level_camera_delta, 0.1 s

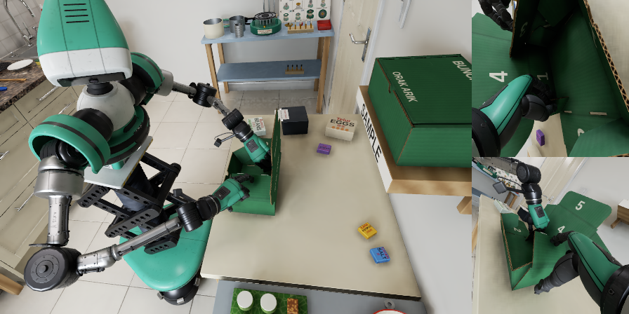R -66 683 542, 36 85 39, 61 -53 59, 96, tips 15 -12 123, 23 106 124, 7 105 125, -10 40 66, -22 39 59. L 38 732 722, 49 84 24, -28 -11 95, 0, tips 16 -38 124, 24 -51 124, 5 -49 124, -10 -43 56, -22 -42 51. Base. Camera 784, -8 69 72, 99 11 0

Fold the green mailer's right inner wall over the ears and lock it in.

R496505503501507505500t500500500i500490503m499501500l500500500 L501506501501500500500t503468483i497511495m499513493r500500500l501500500
